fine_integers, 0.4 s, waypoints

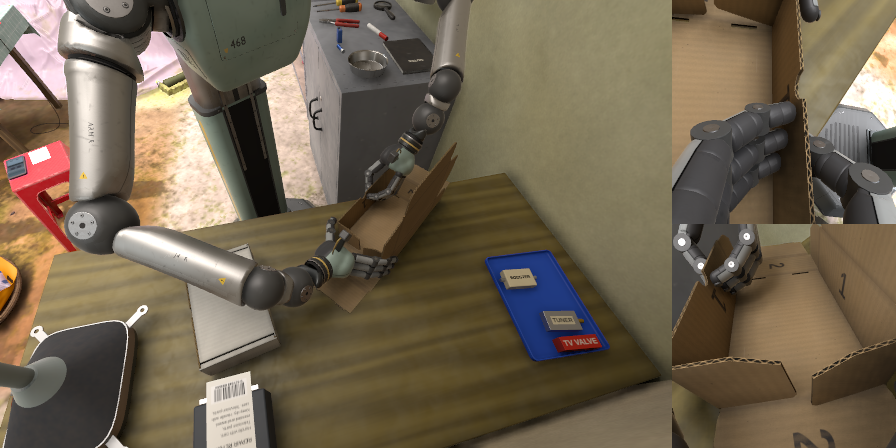R 507 -39 38, -5 92 -38, 100 6 0, 126, tips 0 -93 134, 23 93 134, 0 92 135, -23 91 135. L 426 91 44, -4 -69 -72, -99 -6 12, 0, tips 0 12 144, 23 -1 144, 0 -4 145, -23 -7 145. Base. Camera 732 -359 674, -40 40 -82, 69 73 2
50652,-3867,3823,-14375,-15220,-9657,12610,0,-9286,13363,2303,9294,13400,0,9178,13519,-2303,9109,13545,42555,9102,4419,18430,-16498,6159,0,0,1202,14431,2303,-60,14390,0,-371,14513,-2303,-721,14493,0,0,0

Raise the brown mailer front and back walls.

50917,-3663,3575,-14112,-15453,-9336,12610,0,-8686,13763,2303,9211,13497,0,9006,13625,-2303,8545,13962,42471,9211,3546,18535,-16401,6058,0,0,-999,13248,2303,481,14116,0,784,14064,-2303,314,14109,7,-3,2
